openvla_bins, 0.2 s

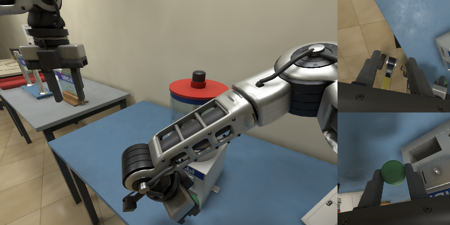R 53 224 388, 48 64 60, -45 -41 79, 34. L -253 -42 398, 0 88 47, 98 -8 16, 42. Base. Head -4 28. Camera 481, 0 -88 -47

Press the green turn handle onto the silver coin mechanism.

114 126 135 136 111 105 56 128 128 128 128 128 128 98 128 128 128 128 128
